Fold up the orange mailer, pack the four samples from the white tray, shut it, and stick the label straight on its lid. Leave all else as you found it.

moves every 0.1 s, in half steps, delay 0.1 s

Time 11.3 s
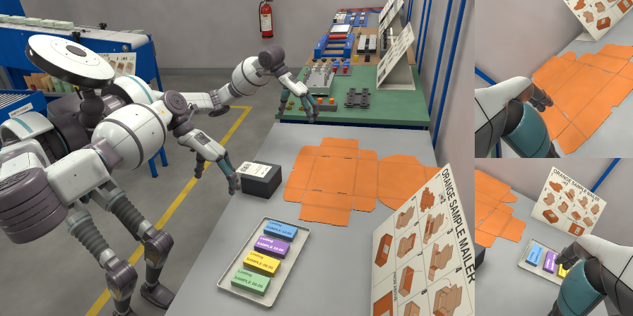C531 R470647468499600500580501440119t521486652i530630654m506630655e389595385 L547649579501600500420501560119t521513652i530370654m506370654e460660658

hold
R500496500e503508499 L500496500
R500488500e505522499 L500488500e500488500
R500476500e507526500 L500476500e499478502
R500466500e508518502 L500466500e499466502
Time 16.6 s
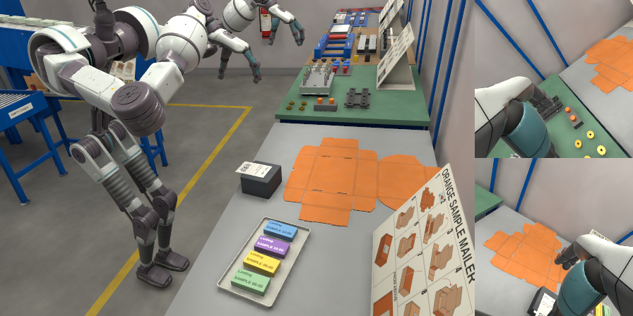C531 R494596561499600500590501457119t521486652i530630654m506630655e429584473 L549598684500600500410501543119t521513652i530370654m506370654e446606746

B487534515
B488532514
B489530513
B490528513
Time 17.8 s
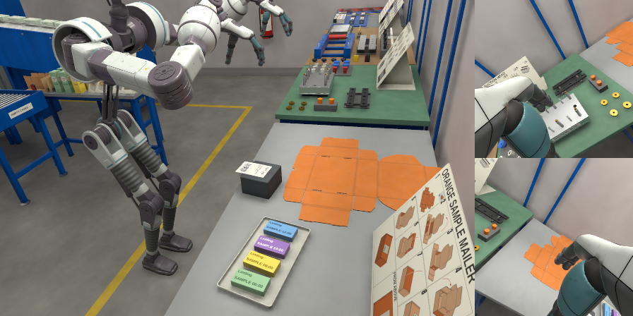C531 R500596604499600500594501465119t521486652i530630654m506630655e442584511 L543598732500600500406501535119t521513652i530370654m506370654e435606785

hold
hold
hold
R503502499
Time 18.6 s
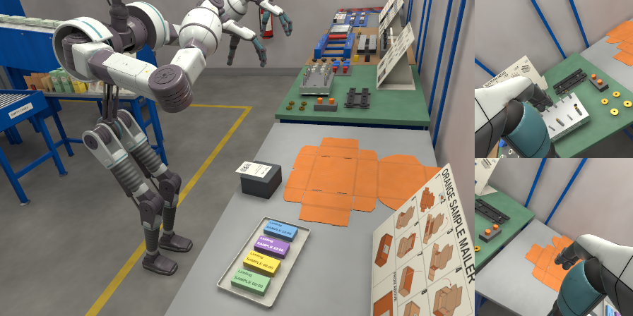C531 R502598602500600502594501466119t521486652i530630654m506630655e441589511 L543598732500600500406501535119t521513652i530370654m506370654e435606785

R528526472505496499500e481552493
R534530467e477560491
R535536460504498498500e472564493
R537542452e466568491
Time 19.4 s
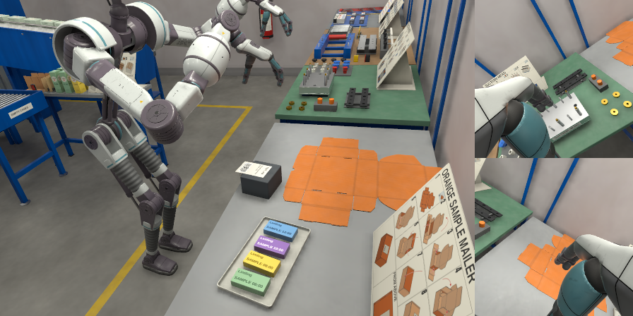C531 R517617582501600506595501469119t521486652i530630654m506630655e427617508 L543598732500600500406501535119t521513652i530370654m506370654e435606785

R524570421494500499500e446570496
R517576417491502499500e445568498
R511576416491502499500e444562500
R505576417490502501500e444556500
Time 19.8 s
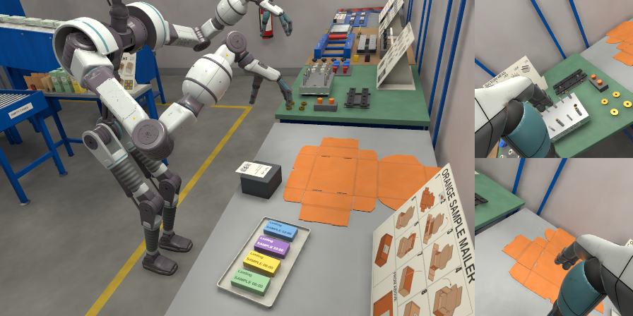C531 R521632564500600501595500468119t521486652i530630654m506630655e415631508 L543598732501600500406501535119t521513652i530370654m506370654e435606785

R500572421490502501500e448550502
R496568428490502501500e452544502
R493562438489502503500e457538502
R491552444491502504500e462530501
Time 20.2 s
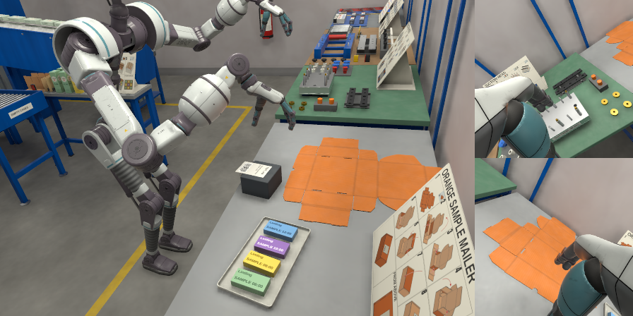C531 R520647548498600495594500467119t521486652i530630654m506630655e405641508 L543598732500600500406501535119t521513652i530370654m506370654e435606785

R491542453492502502500e469524501
R491534464e474520501
R494522478496500502500e483512501
R496510491497500501500
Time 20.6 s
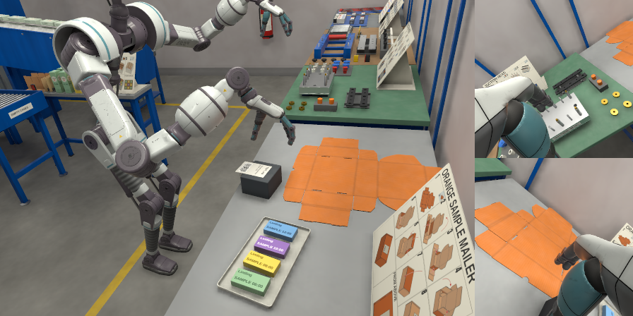C531 R518654539496600491594500467119t521486652i530630654m506630655e399645508 L543598731501600500406501535119t521513652i530370654m506370654e435606785

R498504499
hold
hold
hold
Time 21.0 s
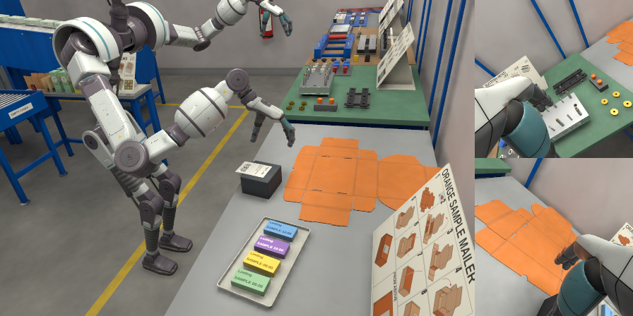C531 R518655539497599490594500466119t521486652i530630654m506630655e399645508 L543598732500600500406501535119t521513652i530370654m506370654e435606785

R501510498t500503501i500497501m500497500 L511518458t500497501i500503501m500503500
R499520497t500506501i500494501m500493500 L522534416501500503500t500494501i500506501m500507500
R499526497t500509501i500491501m500491500 L528540402t500491501i500509501m500510500
R500524496t500510500i500490500m500490500 L527536404t500490500i500510500m500510500e543486482
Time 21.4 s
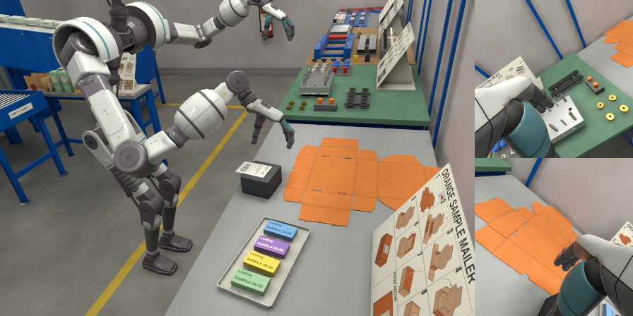C531 R518658539497599490594500466110t522493653i530622655m506624654e398646509 L547603718499600501406498535109t522507653i530378655m506377654e440600785

R499524497t500510500i500490500m500490500 L526538406499500502500t500490500i500510500m500510500e554516464
R498524499t500510500i500490500m500489500 L526540406499500502500t500490500i500510500m500510500
R500522500t500510500i500490500m500489500 L528538402500500500500t500490500i500510500m500511500
R499526497t500511500i500490500m500489500 L528540398t500489500i500510500m500511500
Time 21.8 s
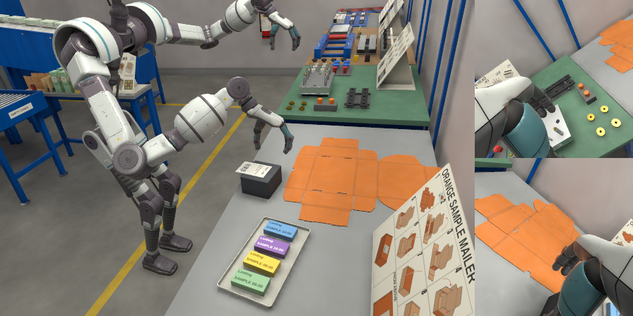C531 R518663539496599490594500466083t522506653i530609655m506610654e396648509 L552612698497600501406497534083t522494653i530391655m506390654e452606774

R499524497t500505500i500499500m500499500 L528540398502500501500t500494500i500501500m500501500
R499524497500500500500t500499500i500501500m500499500 L527540400501500503500t500501500i500499500m500501500
R499526497t500501500i500498500m500497500 L527540400t499500500i500502500m500503500
R499524497t500504500i500498500m500498500 L527540400500500500500t500496500i500502500m500502500
